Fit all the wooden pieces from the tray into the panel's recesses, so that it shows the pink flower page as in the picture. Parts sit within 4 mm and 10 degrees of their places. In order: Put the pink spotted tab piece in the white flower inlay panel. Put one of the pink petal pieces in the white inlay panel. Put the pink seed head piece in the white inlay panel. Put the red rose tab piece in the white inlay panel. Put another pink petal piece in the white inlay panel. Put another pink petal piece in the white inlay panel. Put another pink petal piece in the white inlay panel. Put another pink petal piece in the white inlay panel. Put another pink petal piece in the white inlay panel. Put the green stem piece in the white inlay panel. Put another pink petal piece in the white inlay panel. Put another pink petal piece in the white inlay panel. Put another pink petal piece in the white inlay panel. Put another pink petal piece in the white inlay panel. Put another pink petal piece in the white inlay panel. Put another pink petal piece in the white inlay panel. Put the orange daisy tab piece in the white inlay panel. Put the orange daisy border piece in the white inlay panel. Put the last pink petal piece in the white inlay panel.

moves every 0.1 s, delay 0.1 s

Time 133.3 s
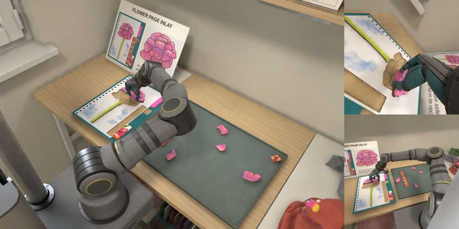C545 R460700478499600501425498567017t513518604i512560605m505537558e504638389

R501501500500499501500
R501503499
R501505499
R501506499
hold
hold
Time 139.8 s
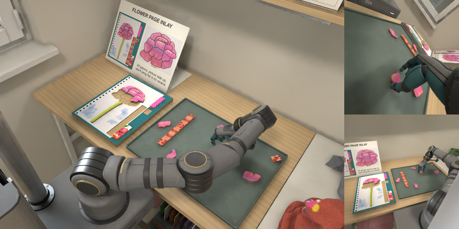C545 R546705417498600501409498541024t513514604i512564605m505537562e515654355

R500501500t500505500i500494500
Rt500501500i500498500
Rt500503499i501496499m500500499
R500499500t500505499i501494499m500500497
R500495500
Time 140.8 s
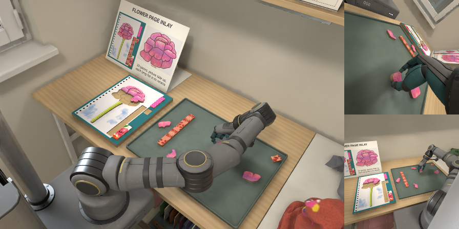C545 R544702418498600501409498542018t513517604i512559605m506537559e515652354

R461487529500510500500e498492487
R453491535500512501500e497493487
R444494541501515501500e497490489
R439497545501516501500e497488494
R435498548501517501500e498488501
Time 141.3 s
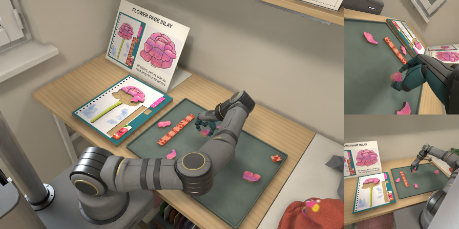C545 R528698430499600501417499555018t512517604i512559605m506537559e514649350

R434499549501517501500e498486508
R433500550501517501500e498483515
R433500549501517500500e496478522
R433500549501518500500e494474529
R433500549501518500500e491472535
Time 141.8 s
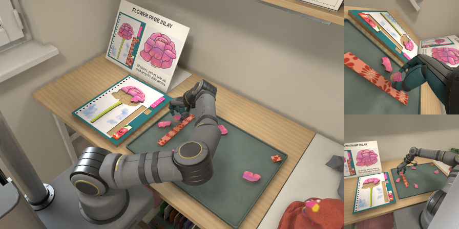C545 R503698449499600501431499572018t512517604i512559605m506537559e513642353

R434499550501518501500
R434499550501517501500
R434499550501517501500
R433499550501517500500
R433499549501518500500
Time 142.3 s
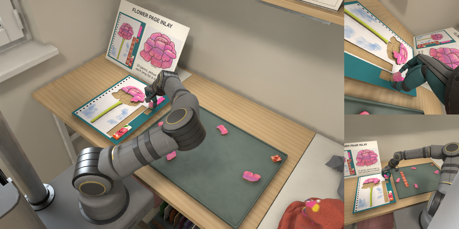C545 R477698467499600501450499586018t512517604i512559605m506537559e508630370

R434499549501518500500
R438498547501517500500e441472555
R443499544502515500500
R452500538502513499500
R461501531502510499500
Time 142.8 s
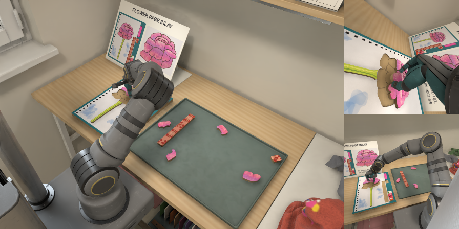C545 R452699485499600501470499595018t512517604i512559605m506537559e488617392

R473502522501507499500
R482503515501505500500
hold
hold
hold
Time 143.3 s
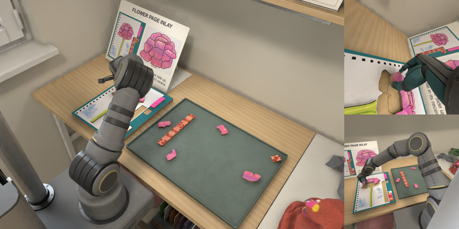C545 R443700492499600501478498598018t512517604i512559605m506537559e475616401

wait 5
R501499499
hold
hold
hold
R502502500
R502504501
R502506501
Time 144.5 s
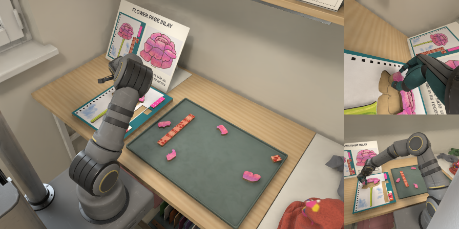C545 R443700492499600502479498598018t512517604i512559605m506537559e474616401

R501506500
R501506500
R502505500
R502504501
R502504500
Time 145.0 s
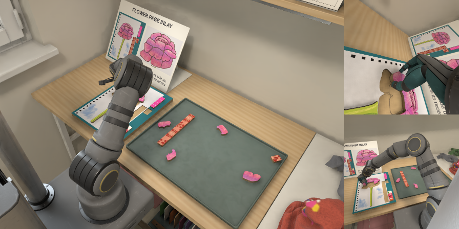C545 R443703492499600502478498598018t512517604i512559605m506537559e474617402

hold
hold
hold
hold
R501500501503500500500
R500500501505499501500
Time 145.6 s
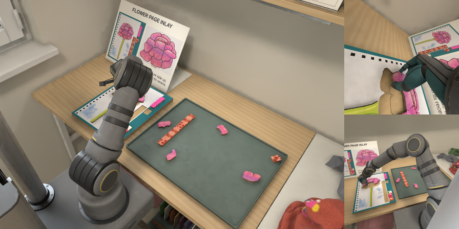C545 R444704493499600502478498598018t512517604i512559605m506537559e474618402

R500500501
Rt501504500i501497500m500500499
Rt500501500i500499500
R501499500501499500500t500499500i500501500m500500501
Rt500498500m500500501
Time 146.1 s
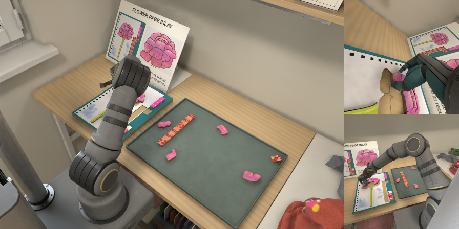C545 R443704493498600506478494597019t513517605i513560606m506537559e473617402

Rt500498500i500502500
Rt500497500i500502500
Rt500498500i500503500
Rt500500499m500500501
Rt500501500m500500502
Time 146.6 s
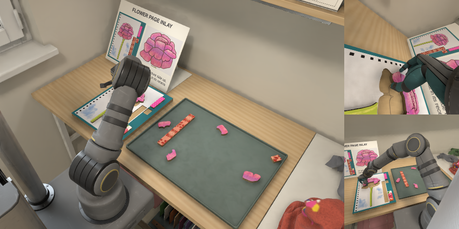C545 R443704493498600507477493597024t512514604i512564606m506537560e473617402

R500495499
R501490499500501500500m500500502
R504488496500503500500
R508488492500507500500t500498500i500502500
R517489485500514500500
R525490477499521500500
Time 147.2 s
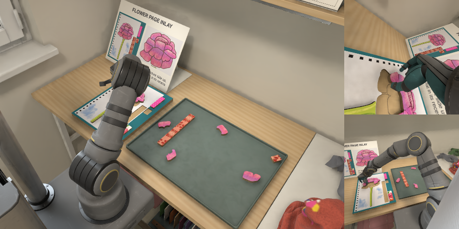C545 R444701492499600507479493598023t513514605i512564606m506537562e473614400

R536492468499529500500e458468475
R545493461499536500500e454470473
R553494455500543500500e458474471
R557495451500547500500
R560497448500550500500
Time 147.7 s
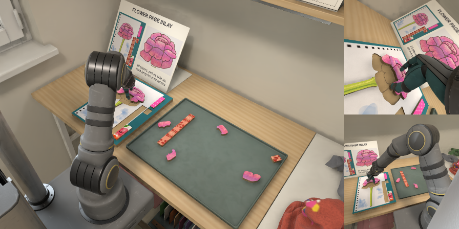C545 R458698481501600505517494598026t512513604i512566606m506537562e458603391

R562499446500551500500
R562499446499551500500
R562500445499551500500
R562500445499551500500
R562501444498551500500
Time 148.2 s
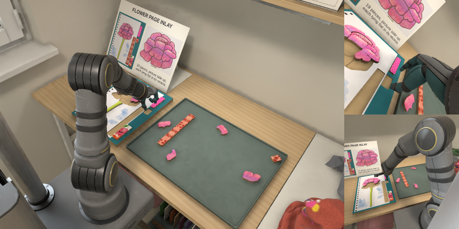C545 R481697461503600504574495567026t512513604i512566606m506537562e454598382

R562500445498551500500
R562501445498551500500
R562501445499551500500
R562501445499551500500
R562500445499551501500
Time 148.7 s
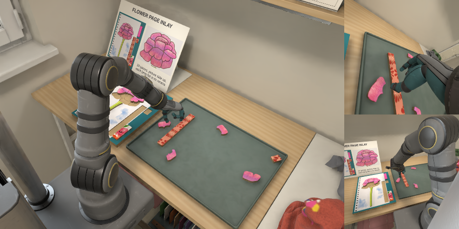C545 R505698440504600501600496506026t512513604i512566606m506537562e457598382

R561500445499550501500
R561500445499550501500
R561500445500550500500
R562500445500550500500
R562500446500550500500
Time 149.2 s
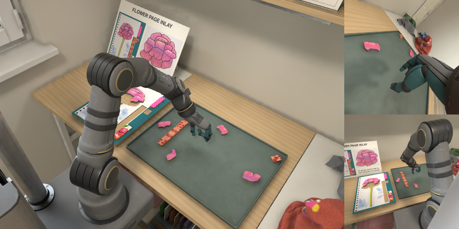C545 R529698419502600498581497442026t512513604i512566606m506537562e465602387

R561500446500550501500
R560501446500550500500
R557501449501547500500
R553502453501543500500
R545503461501536500500
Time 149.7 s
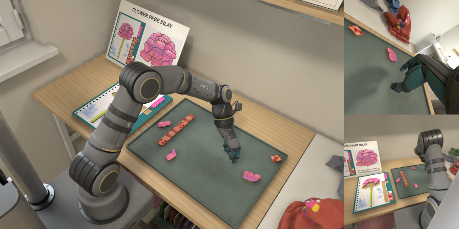C545 R553698399500600498527498404026t512513604i512566606m506537562e482614392

R536505468500529500500
R525506477500520500500
R516506485500514499500
R509504491
hold
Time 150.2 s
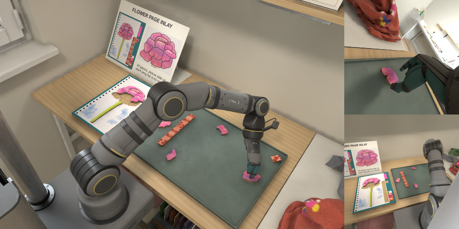C545 R567700387499600498488498401026t512513604i512566606m506537562e497627391

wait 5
R500499501
hold
hold
hold
R499504499
R499508499
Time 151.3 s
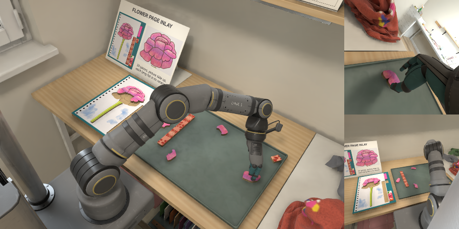C545 R568700386500600498485498401026t512513604i512566606m506537562e498629391

R499513498
R500515499
R500514499
R500511500t500503500i500496500
R500507500t500506500i500494500
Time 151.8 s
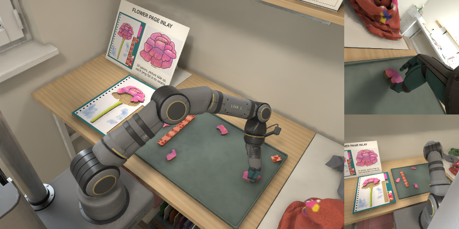C545 R567705386500600498485498401026t512513604i512566606m506537562e499630391

Ri500494500
Rt500505500i500494500
Rt501503499i501495499m500500499
Rm500500498
R500499500t500503499m500500497
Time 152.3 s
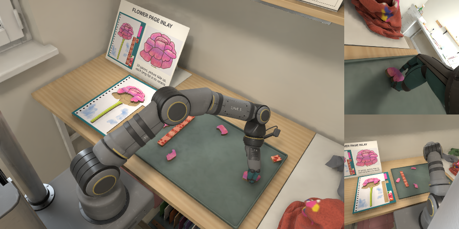C545 R567706386500600498485498401020t513516605i512561606m506537562e499631391

R500495500
R499490500
R496485503500497500500
R491483508500494500500
R482482516500487500500
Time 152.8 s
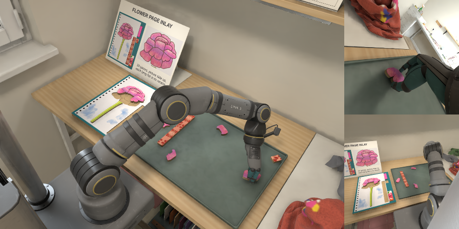C545 R567703386500600498487498401020t512516604i513561605m506537559e497628391

R472484524499481500500e470466503
R460487534499472500500
R451491542499466501500
R442495550499460501500
R437497554499456500500
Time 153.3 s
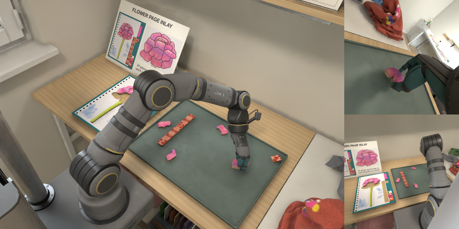C545 R556698395501600498513498401020t512516604i513561605m506537559e486617392

R434499557499453500500
R433499557499453500500
R432500558499452500500
R432500558499453500500
R432500558500452500500
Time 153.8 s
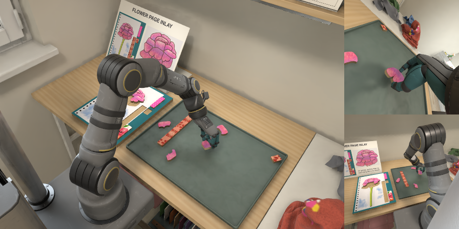C545 R531698416503600497567496426020t512516604i513561605m506537559e467604390

R432500558500452500500
R432500557500452500500
R432500557500453499500
R433500557500453499500
R433500557500452499500
